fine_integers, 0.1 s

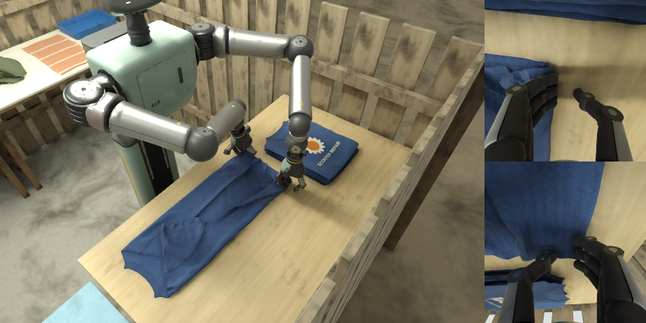R 263 247 27, 0 30 -95, -100 0 0, 24, tips 0 -22 145, 23 19 146, 0 20 146, -23 20 146. L 521 210 29, 0 1 -100, 100 0 0, 24, tips 0 22 145, 23 -20 146, 0 -20 147, -23 -20 146. Base. Camera 931 -552 1056, -45 52 -72, 77 64 -2
26330,24688,2658,-20591,20549,3194,2412,0,-2151,14480,2303,1852,14598,0,2031,14644,-2303,2023,14649,52058,20953,2908,-22251,-22156,-90,2372,0,2165,14504,2303,-1978,14626,0,-1976,14654,-2303,-2000,14636,0,0,0

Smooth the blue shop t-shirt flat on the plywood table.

26020,24647,2460,-20558,20547,3209,2414,0,-2160,14450,2303,2503,14798,0,2027,14645,-2303,1965,14666,52550,20925,2884,-22259,-22146,-109,2395,0,2161,14524,2303,-2012,14636,0,-2008,14664,-2303,-2017,14625,-15,5,1
